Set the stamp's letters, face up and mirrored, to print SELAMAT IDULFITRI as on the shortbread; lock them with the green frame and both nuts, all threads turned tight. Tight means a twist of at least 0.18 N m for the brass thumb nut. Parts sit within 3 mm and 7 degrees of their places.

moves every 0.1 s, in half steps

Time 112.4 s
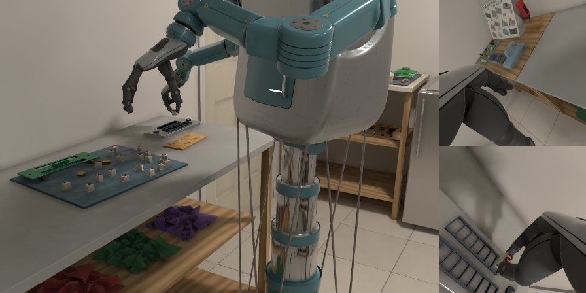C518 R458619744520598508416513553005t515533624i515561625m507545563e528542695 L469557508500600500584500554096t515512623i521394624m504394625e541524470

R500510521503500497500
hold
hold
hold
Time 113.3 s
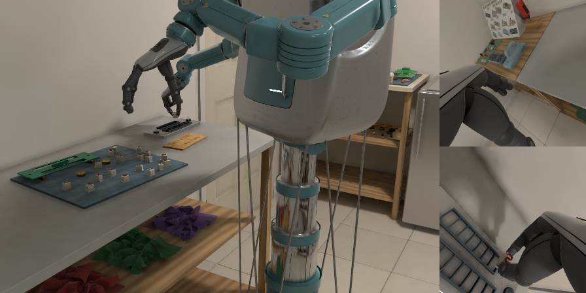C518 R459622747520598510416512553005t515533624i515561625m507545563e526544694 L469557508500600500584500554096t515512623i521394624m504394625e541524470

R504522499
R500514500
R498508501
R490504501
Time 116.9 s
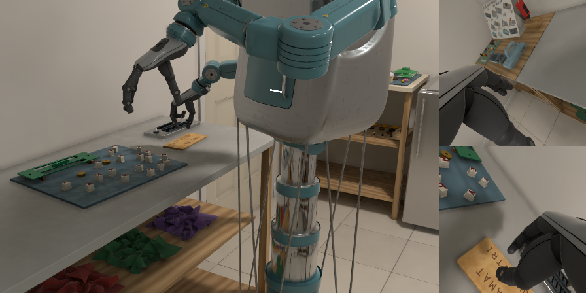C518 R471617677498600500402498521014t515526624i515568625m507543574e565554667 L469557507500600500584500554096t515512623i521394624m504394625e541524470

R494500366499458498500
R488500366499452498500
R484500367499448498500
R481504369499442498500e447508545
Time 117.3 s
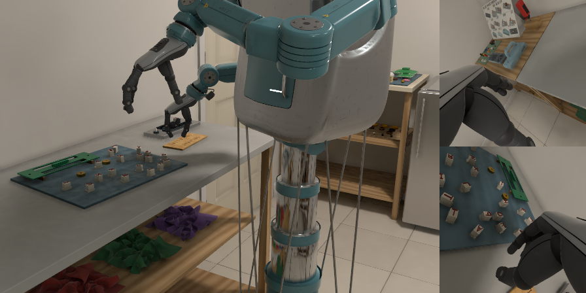C518 R468617648499600500401499485014t515526624i515568625m507543574e563556666 L469557507500600500584500554096t515512623i521394624m504394625e541524470

R477510372499438498500e423508558
R476520386499442498500e411516547
R478526406499448498500e411520531
R483526433499460498500
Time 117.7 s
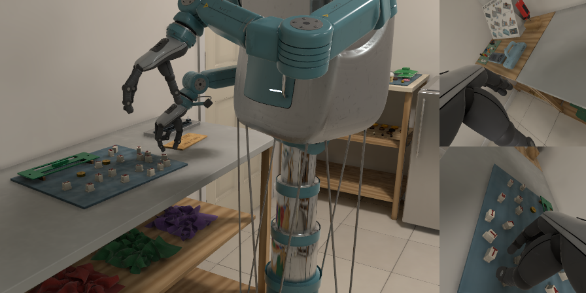C518 R463621625500600500415500447014t515526624i515568625m507543574e546560675 L469557508500600500584500554096t515512623i521394624m504394625e541524470

R488520458499474498500
R494512481498488501500
R498504494498496501500
R500500500
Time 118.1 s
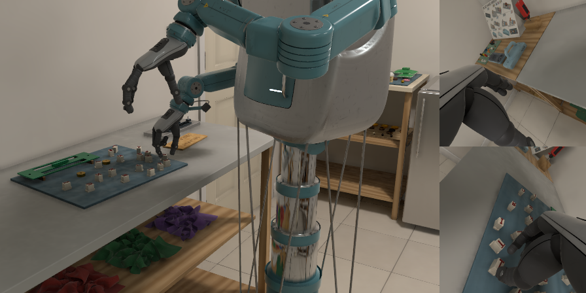C518 R462623621499600500420499440014t515526624i515568625m507543574e540561676 L469557508500600500584500554096t515512623i521394624m504394625e541524470

hold
R498504501t500501500i500498500
R498522501502502499500t500503500i500496500
R497538500502504499500i500496500
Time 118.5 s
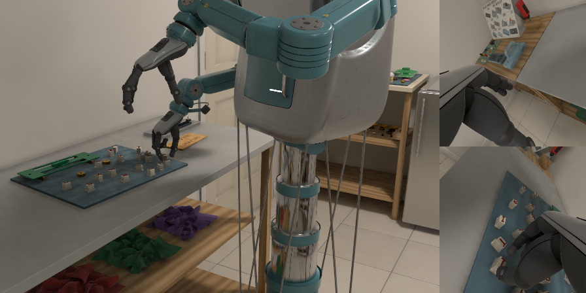C518 R462625622500600500420500440012t515527624i515566625m507543574e539562676 L469557508500600500584500554096t515512623i521394624m504394625e541524470

R498532501t500503500i500496500
R500514500t500503500i500496500
R500504500i500495500
Rt499500501i500495500
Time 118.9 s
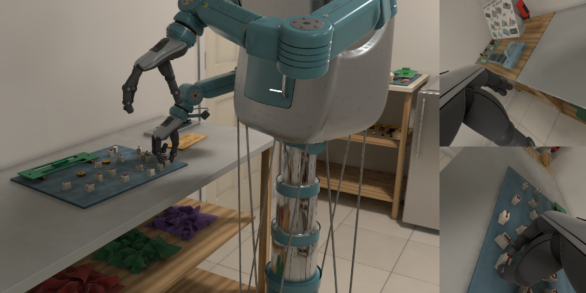C518 R462629622500600500419500441007t516530624i515562626m507543574e539563674 L469557508500600500584500554096t515512623i521394624m504394625e541524470

Rt500501500i501497499
Rt500506498i501495498m500500497
R500496500t501512497i501492497
R500472500t501513496i501490496m500500497
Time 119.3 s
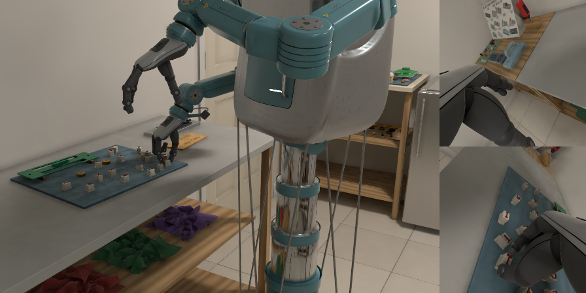C518 R462628622500600500419500441006t515531624i516560625m507544572e539563674 L469557508500600500584500554096t515512623i521394624m504394625e541524470

R500448503m500500497
R498450513500504500500t501512496i502488496m500500497
R493464529503510500500t501512497m500500497
R490476556504520499500m500500497
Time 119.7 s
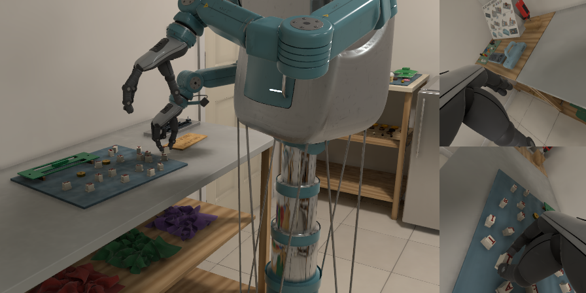C518 R461619626500600501416501446006t515531624i516560625m507544569e541560677 L469557507500600500584500554096t515512623i521394624m504394625e541524470

R487484580504528499500
R484492601507534499500m500500497
R481498613507536499500
R479500618507538499500m500500497
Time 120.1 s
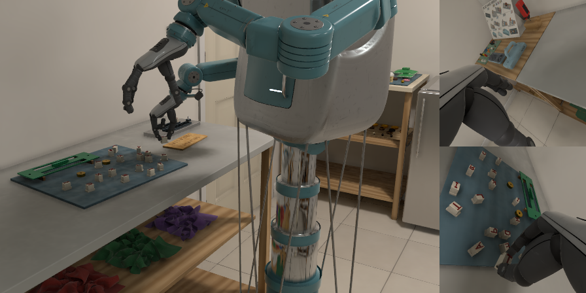C518 R457617649502600505405504469006t515531624i516560625m507544565e545556679 L469557508500600500584500554096t515512623i521394624m504394625e541524470

R479500618509538498500
R479500618510540497500
R479500618507540496500m500501498
R479500618507538496500
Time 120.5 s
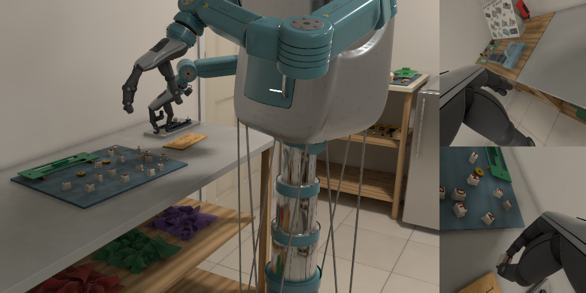C518 R453617675507599509400507498006t515531624i516560625m507544563e545555680 L469557507500600500584500554096t515512623i521394624m504394625e541524470

R478500616507538496500
R478500616507540496500
R478500619509540495500
R478500619508538494500
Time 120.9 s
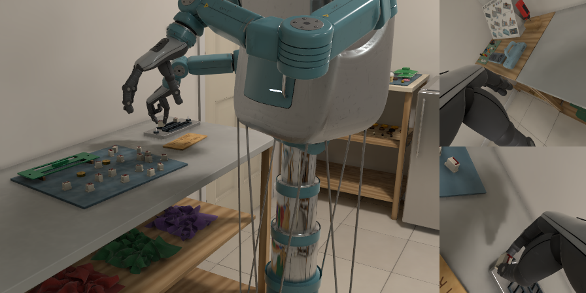C518 R449617700514598511404510527006t515531624i516560625m507545562e538556682 L469557507500600500584500554096t515512623i521394624m504394625e541524470

R478500616506538495500
R479502605506534495500
R482506589505530493500
R488512563505522496500
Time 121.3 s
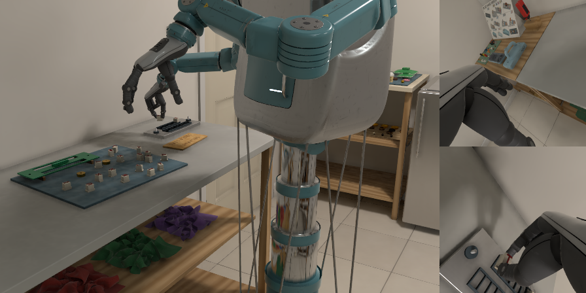C518 R445618721521597509414513550006t515531624i516560625m507545562e526555685 L469557508500600500584500554096t515512623i521394624m504394625e541524470

R494516539503512497500
R497512518502504499500
hold
hold
hold
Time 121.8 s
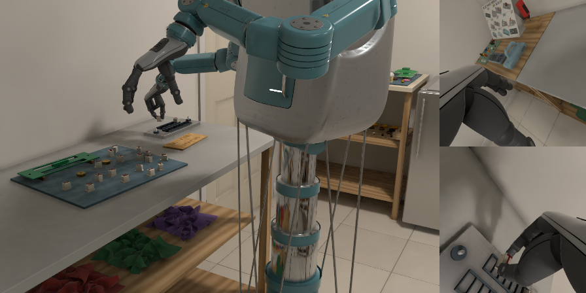C518 R445620725522597509416514553006t515531624i516560625m507545562e522555685 L469557507500600500584500554096t515512623i521394624m504394625e541524470

R504514499503500503500
R506528498505500506500
R506528498
R504522499
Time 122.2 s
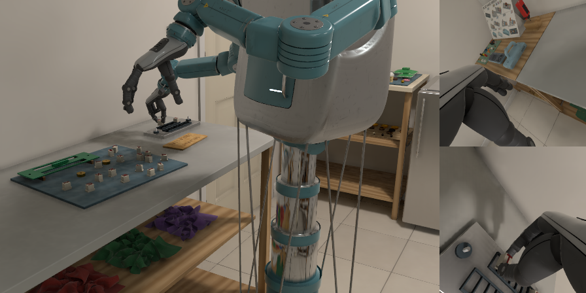C518 R445624725519597511416510553006t515531624i516560625m507545562e523558683 L469557508500600500584500554096t515512623i521394624m504394625e541524470

R501514502
R498508501
R490504501
R486502499500498503500
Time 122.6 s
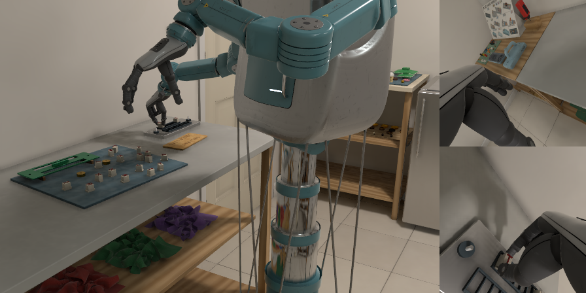C518 R445627725519597512416510553006t515531624i516560625m507545562e522558683 L469557508500600500584500554096t515512623i521394624m504394625e541524470

R493504501495498512500
R504504502490500522500
R512506505486500527500t503513496i502490497
R514508507488500529500
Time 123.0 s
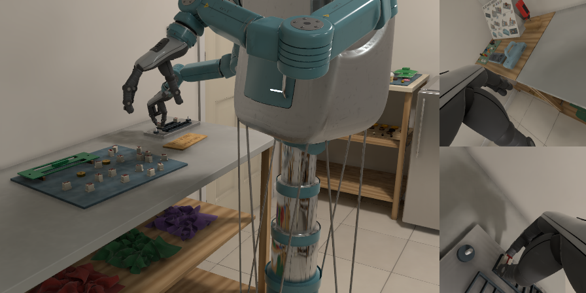C518 R445627725506600506415502552006t515531624i516559625m507545562e527559682 L469557507500600500584500554096t515512623i521394624m504394625e541524470

R510506505493500519500t502514496
R506504500
R502502499498500501500
hold
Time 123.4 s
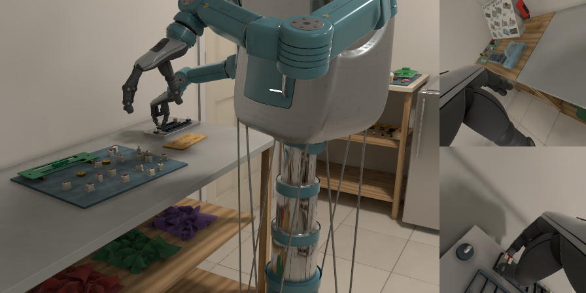C518 R446628725497600502415496552006t516532624i516560625m507545562e530559682 L469557507500600500584500554096t515512623i521394624m504394625e541524470

hold
Rt501509497i501491497
R500500500t500503499i500497499
Rt500499500i500501500
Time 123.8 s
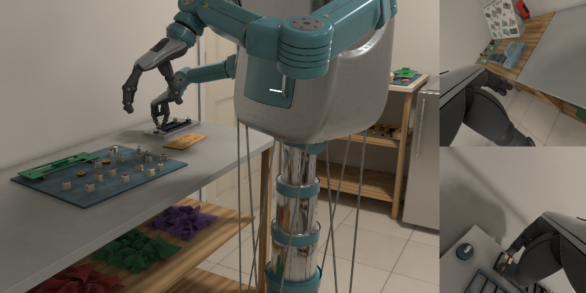C518 R446628725497600502415497552006t516532624i516561625m507545562e530559682 L469557507500600500584500554096t515512623i521394624m504394625e541524470

Rt500499500i500501500
Rt500498500i500502500
R500496500t500498500i500502500
R500476500t500495500i500505500m500499502
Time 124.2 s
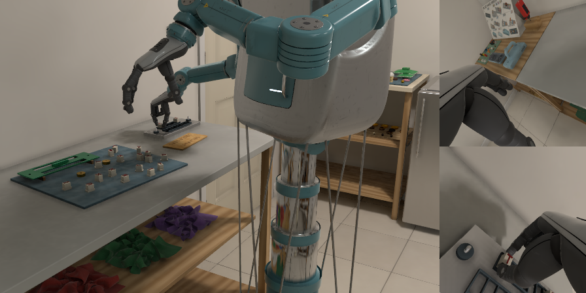C518 R446627725497600502415497552010t515529624i516564626m507545562e530559682 L469557508500600500584500554096t515512623i521394624m504394625e541524470

R502456499t500496500m500499506
R503456485500496500500m499499509
R503468466499488498500m499500508
R503480439499478498500i499500500m499500506
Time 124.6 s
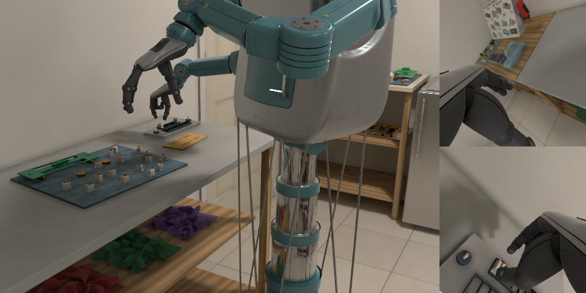C518 R446619722497600502413497549015t515526624i516568626m506543570e534556683 L469557508500600500584500554096t515512623i521394624m504394625e541524470

R503486414500470500500m500500502
R504494391500462500500m500500502
R507498379499458498500
R507502373499456498500
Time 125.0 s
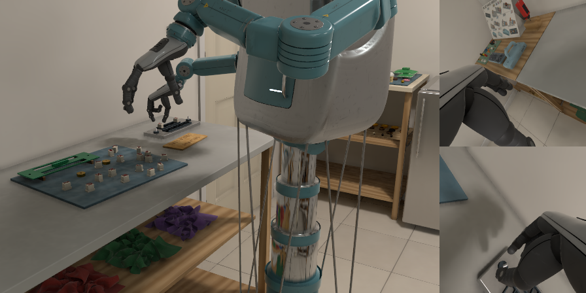C518 R447617700497600502403497524015t515526624i515568626m506543573e542555682 L469557507500600500584500554096t515512623i521394624m504394625e541524470

R507502373499456498500
R507502373499456498500
R506502371499456498500
R506502371499456498500
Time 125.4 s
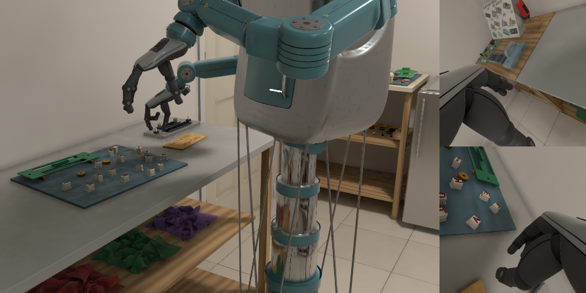C518 R449618672498600501400498492015t515526624i515568626m506543574e544555681 L469557508500600500584500554096t515512623i521394624m504394625e541524470

R504500373499456498500
R506500374499456498500
R507500373499456498500
R507500373499456498500
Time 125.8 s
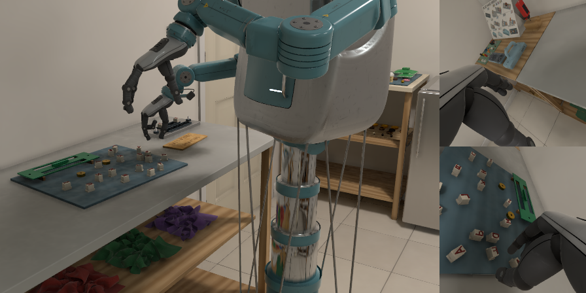C518 R450618645499600501408499460015t515526624i515568626m506543574e538557681 L469557508500600500584500554096t515512623i521394624m504394625e541524470

R506502374499456498500
R506506374499456498500
R505510377500458500500e437532472
R506518390500462500500e442532466
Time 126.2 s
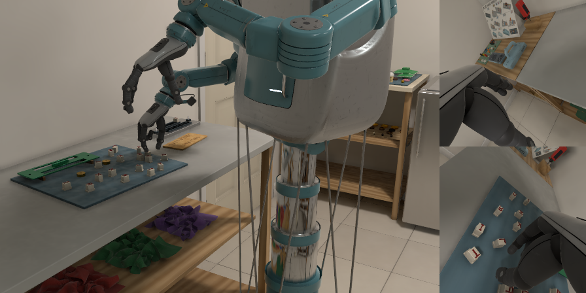C518 R452619618499600501426500433015t515525624i515568626m506543574e526563677 L469557508500600500584500554096t515512623i521394624m504394625e541524470

R505524407499466498500e449528465
R502524435499476498500e463520472
R502520459499486498500
R502512480
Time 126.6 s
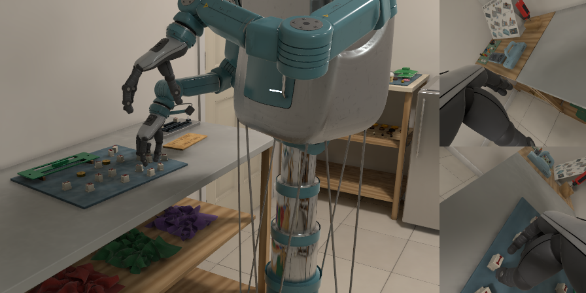C518 R452624602500600501440501420015t515525624i515568626m506543574e518568671 L469557507500600500584500554096t515512623i521394624m504394625e541524470

hold
hold
R498500501500500500500
R498504501t500501501i500496500
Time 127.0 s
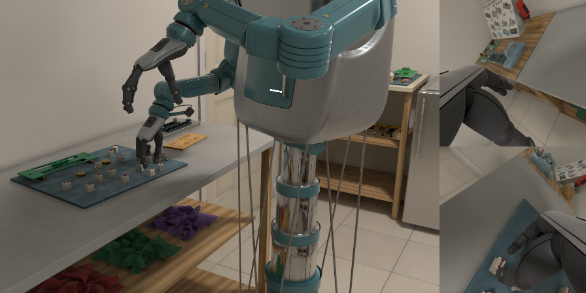C518 R452624602500600501440500420015t515525624i515568626m506543574e517568670 L469557508500600500584500554096t515512623i521394624m504394625e541524470

R498518501t500504501i500494500
R499532498498498501500t500504500i500494500
R499526498t500506500i501494500
R500512500t500505500i501494500
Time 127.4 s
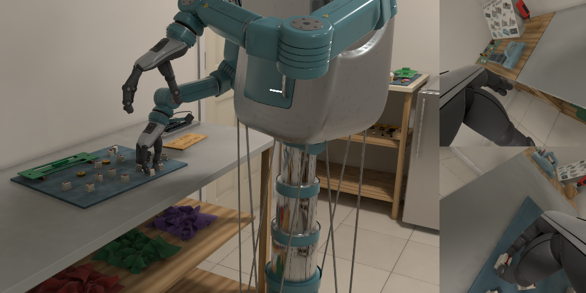C518 R452629601500600500441500419008t515530625i516562626m506543574e517569670 L469557508500600500584500554096t515512623i521394624m504394625e541524470

Rt500502500
R500502500t500503499i500495498
Rt501507498i501492497m500500497
Rt501510497i501491497
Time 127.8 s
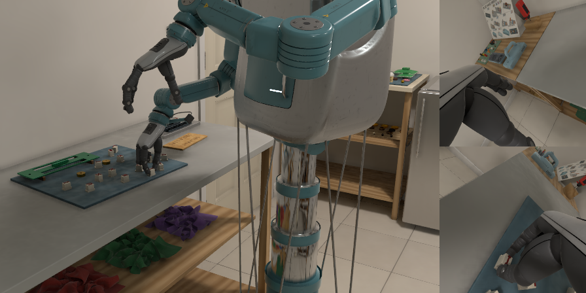C518 R452630601500600500441500419007t515530625i516559625m506544573e517569670 L469557507500600500584500554096t515512623i521394624m504394625e541524470

R500496500t501512497i502490497m500500497
R500472500t501513496i502489496m500500497
R500448503i502488496m500500497
R503450516500504500500t501514496i502486495m500500497
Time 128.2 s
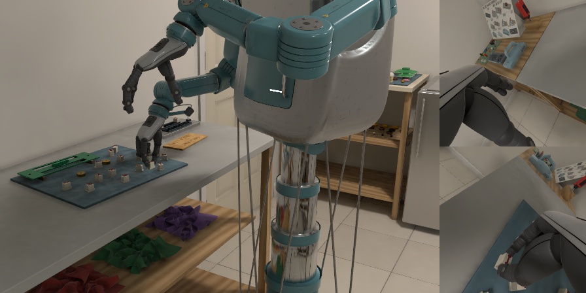C518 R452622602499600500441499420006t515531624i516559625m506544569e517568671 L469557507500600500584500554096t515512623i521394624m504394625e541524470

R506464535501510502500m500500497
R509476563500520503500
R513484589501528504500m500500497
R517492612501534504500
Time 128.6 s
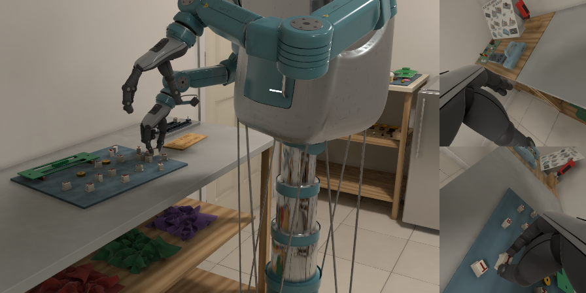C518 R454617617497600501428498430006t515531624i516559625m506544566e526563678 L469557508500600500584500554096t515512623i521394624m504394625e541524470

R517498625502536506500t502514496m500500497e591460527
R517500630502538506500e590460516
R517500630502540506500
R517502630504540505500m500501499
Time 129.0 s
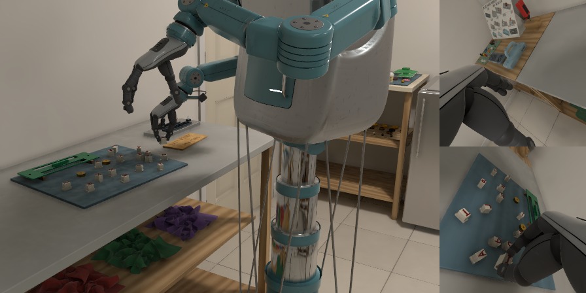C518 R457617642494600502413496451006t516531624i516559625m506544564e544553683 L469557508500600500584500554096t515512623i521394624m504394625e541524470

R517502630504540505500
R517500630505540506500
R517500630505540506500
R518502629505538503500
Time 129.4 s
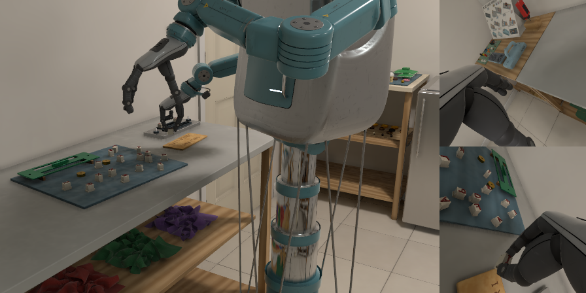C518 R461617674491599508402493482006t516531624i516559625m506545563e555547682 L469557507500600500584500554096t515512623i521394624m504394625e541524470

R517502628505538503500
R515500629507540505500e519516473
R517500630507540505500e511524472
R517502628505540503500
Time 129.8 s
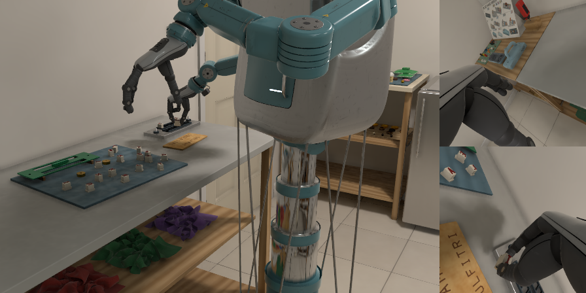C518 R465617703492599514401490511006t516531624i516559625m506545563e559547679 L469557507500600500584500554096t515512623i521394624m504394625e541524470

R515502629507540502500
R514500630507540502500
R513500626507538502500
R512504613506534500500
